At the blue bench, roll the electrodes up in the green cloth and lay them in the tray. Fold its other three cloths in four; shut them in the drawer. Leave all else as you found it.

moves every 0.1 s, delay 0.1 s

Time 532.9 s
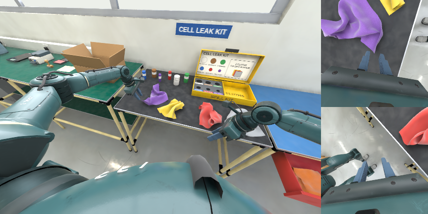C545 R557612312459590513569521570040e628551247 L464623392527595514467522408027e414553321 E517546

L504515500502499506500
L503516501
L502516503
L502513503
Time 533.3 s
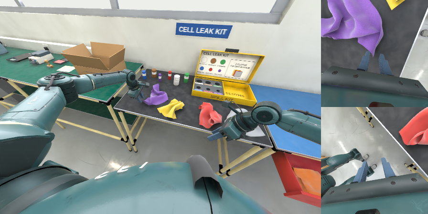C545 R557612312459590513569521570040e628551247 L466630392518597517466523409027e417554322 E517546

L501509502
L501505501
hold
hold
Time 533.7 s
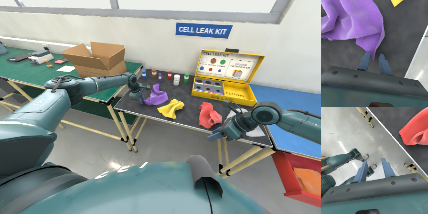C545 R557612312459590513569521570040e628551247 L466634393518597517466523409027e420557322 E517546

hold
hold
hold
L500499501
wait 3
L501501499500500500491
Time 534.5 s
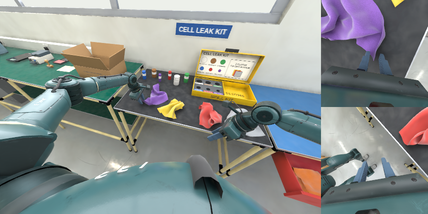C545 R557612312459590513569521570040e628551247 L466634393518597517466523409027e420557323 E517546

L502502499500500500482
hold
hold
hold
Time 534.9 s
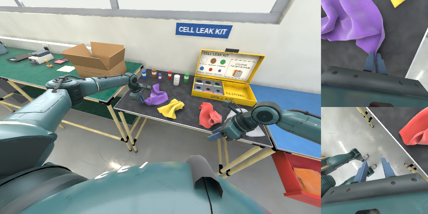C545 R557612312459590513569521570040e628551247 L467634393518597517466523409008e420557323 E517546

L500500500500500500495
hold
hold
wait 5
L499493500500500501500
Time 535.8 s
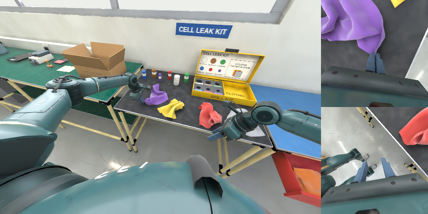C545 R557612312459590513569521570040e628551247 L467634393518597517466523409002e420557323 E517546

L499484500500499501500
L498475499500498501500e492485500
L497469498500497501500e490481500
L498465498500497502500
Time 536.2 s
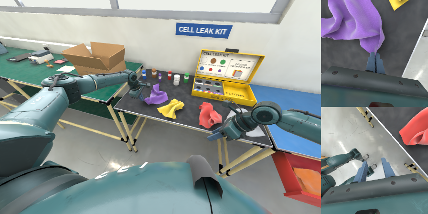C545 R557612312459590513569521570040e628551247 L466628393516597518467522408002e418554323 E517546

L498466498499498502500
L499465498499498502500
L498465497
L499466496500499502500
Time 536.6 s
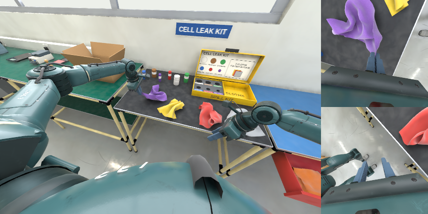C545 R557612312459590513569521570040e628551247 L465611392513598518470521407002e414545322 E517546

L499466496501499502500
L499466496501499502500
Re500500500 L499465495500500502500e497482499
L500465495500500502500
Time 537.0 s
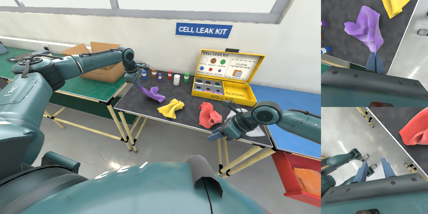C545 R557612312459590513569521570040e628551247 L465598390510598519471521407002e412540321 E517546

L500466494500499502500
L500467493500499502500
L500467493501500502500
L500467492500500502500
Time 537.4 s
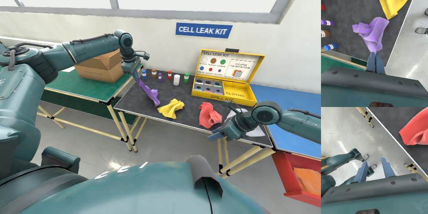C545 R557612312459590513569521570040e628551247 L465584388507598519471521407002e411534321 E517546

L500467491500499502500
L500466489499499502500e501483498
L499467488499500503500e500483497
L499467487499500503500e501483497
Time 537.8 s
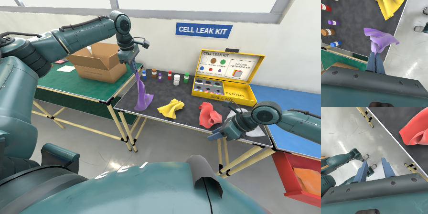C545 R557612312459590513569521570040e628551247 L465569384504598520471520407002e411527320 E517546

L500468485
L500469484500499502500
L500470484500499503500
L501472482499500503500
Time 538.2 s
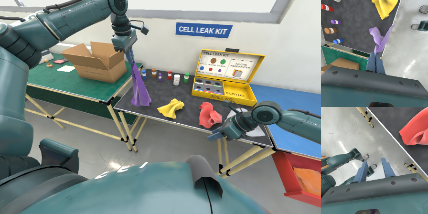C545 R557611312459590513569521570040e628551247 L465555378501598519470519406002e411521318 E517546

L501473480499500503500
L501474477499500503500
L502474475499499503500e499482493
L503475473e498477490
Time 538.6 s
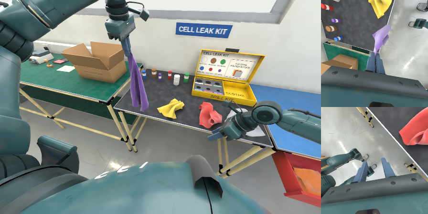C545 R557611312459590513569521570040e628551247 L465543369497598519470517406002e411516317 E517546

L505477471499500503500e498474487
L506480471499500503500e500473486
L508483473499499503500e503473487
L511487475499499502500e505474487
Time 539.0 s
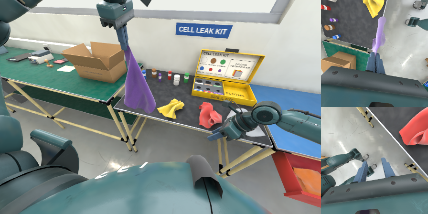C545 R557612312459590513569521570040e628551247 L467534357493598518470515406002e410505312 E517546

L515490476499500502500e508476488
L520491476499500502500e512480492
L523492476e515485497
L526493476499500501500e518487500
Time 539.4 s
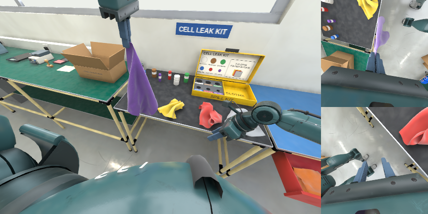C545 R557612312459590513569521570040e628551247 L473529347489598517470513406002e414495307 E517546

L528495476499500501500e521488501
L530496478499500502500e524488501
L530498481e525489501
L530499483498500501500e526491501
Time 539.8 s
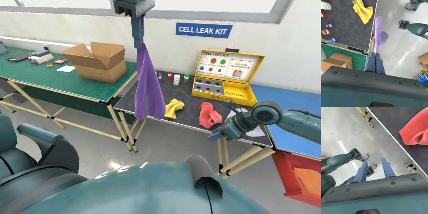C545 R557612312459590513569521570040e628551247 L485526337487598516470512405002e422490307 E517546

L530500484e526492501
L528500486
L525500489499500500500
L518501492
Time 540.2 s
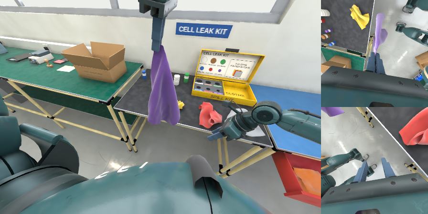C545 R557611312459590513569521570040e628551247 L498526330486598515470510405002e433486308 E517546

L513500495
L507500497
hold
hold
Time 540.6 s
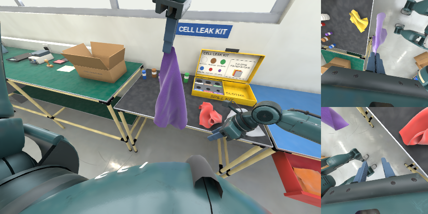C545 R557611312459590513569521570040e628551247 L504526327486598514470509405002e439485308 E517546

hold
hold
hold
E498501
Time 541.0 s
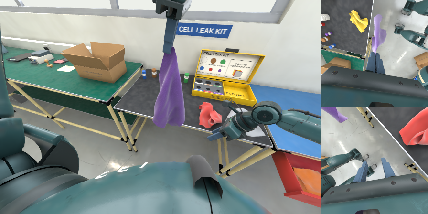C545 R557611312459590513569521570040e628551247 L504526327486598514470509405002e439485308 E517546

E482506
E458514
E436521
E434522
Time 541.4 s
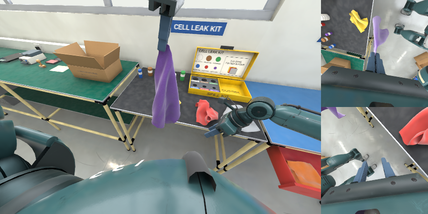C547 R552611316459590510564521574040e626550256 L498525328485598513476509403002e434485304 E514547

E453516
hold
hold
hold
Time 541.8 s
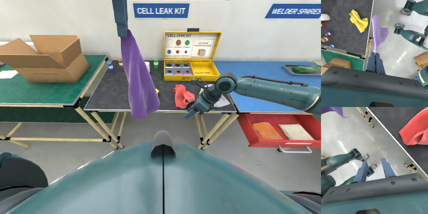C551 R532610326457590501546521586040e617549284 L476524325482598509498509400002e419484288 E501551

hold
hold
hold
hold
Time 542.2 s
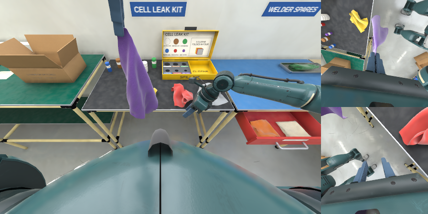C551 R531610326457590500545521587040e617549286 L475524325482598509499509400002e419484288 E500552

hold
hold
B500499500
B500497500
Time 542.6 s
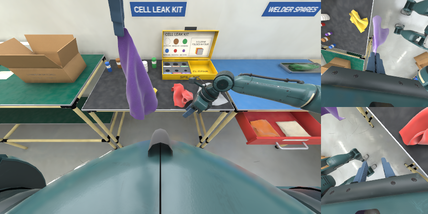C551 R531610326457590500545521587040e617549286 L475524325482598509499509400002e419484288 E500552

B500495500
B500494500
B500493500
B500492500
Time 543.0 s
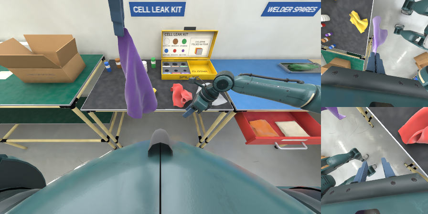C551 R531610326457590500545521587040e617549286 L475524325482598509499509400002e419484288 E500552

B500491500
B500490500
B500488500
B500486500
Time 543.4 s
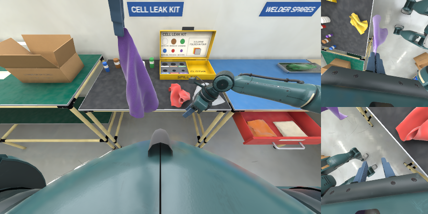C551 R531610326457590500545521587040e617549286 L475524325482598509499509400002e419484288 E500552

B500485500
B500485500
B500484500
B500482500
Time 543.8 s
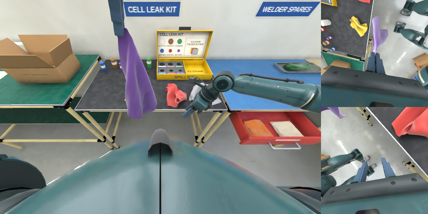C551 R531610326457590500545521587040e617549286 L475524325482598509499509400002e419484288 E500552

B500480500
B499480500
B499479500
B500478500
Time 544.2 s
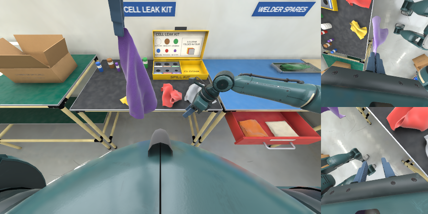C551 R531610326457590500545521587040e617549285 L475524325482598509499509400002e418484288 E500552

B500476500
B500475500
B500474500
B500474500
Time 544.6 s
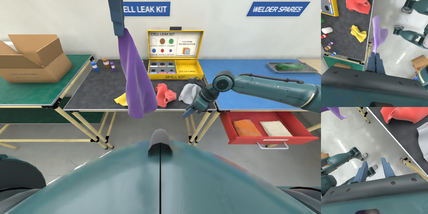C551 R531610326457590500545521587040e617549285 L475524325482598509499509400002e419484288 E500552

B500473500
B500471500
B500470500
B499470500
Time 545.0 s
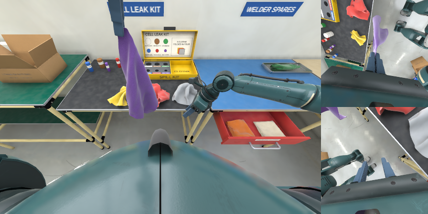C551 R531610326457590500545521587040e617549286 L475524325482598509499509400002e419484288 E500552

B499469500
B500468500
B500467500
B500466500
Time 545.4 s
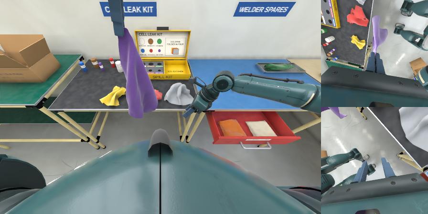C551 R531609326457590500545521587040e617549286 L475524325482598509499509400002e419484288 E500552

B500465500
B500465500
B500464500
B500463500
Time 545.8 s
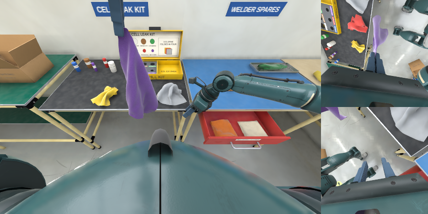C551 R531610326457590500545521587040e617549286 L475524325482598509499509400002e419484288 E500552

B499463500
B499462500
B500461500
B500461500
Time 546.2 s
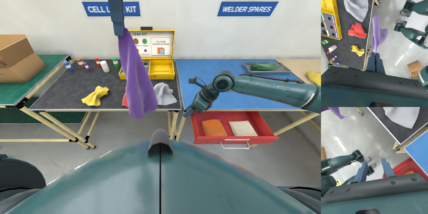C551 R531610326457590500545521587040e617549286 L475524325482598509499509400002e419484288 E500552

B500461500
B500460500
B500459500
B499460499
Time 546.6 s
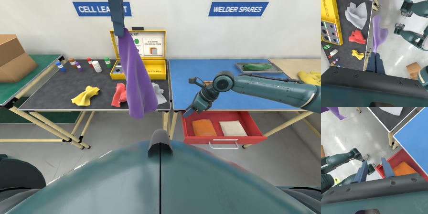C551 R531609326457590500545521587040e617549286 L475524325482598509499509400002e419484288 E500552

B499459499
B500459500
B500458501
B500459500
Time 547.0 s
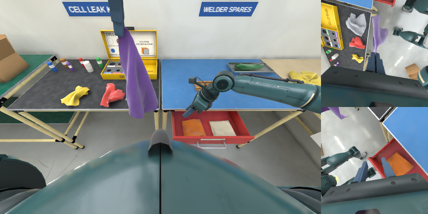C551 R531609326457590500545521587040e619549286 L475524325482598509499509400002e421484288 E500552

B500458500
B500458500
B499458500
B499458500
